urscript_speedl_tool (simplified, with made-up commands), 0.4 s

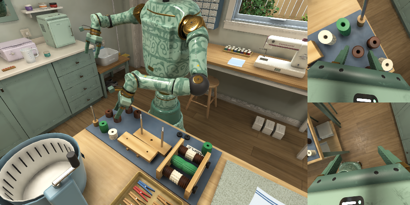R -409 429 1061, -30 90 -32, -73 0 68, 110. L -192 582 658, -48 87 -11, -21 1 98, 57. Base. Camera 650, 0 62 79, 100 0 0

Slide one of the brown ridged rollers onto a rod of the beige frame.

right: speedl(in_tool([0.001, 0.000, 0.001, 0.00, 0.00, 0.00]), a=5)
right: rq_move(0)
left: speedl(in_tool([-0.030, 0.003, 0.063, 0.00, 0.00, 0.00]), a=5)
left: rq_move(123)
set_base([0.000, 0.000, 0.000])
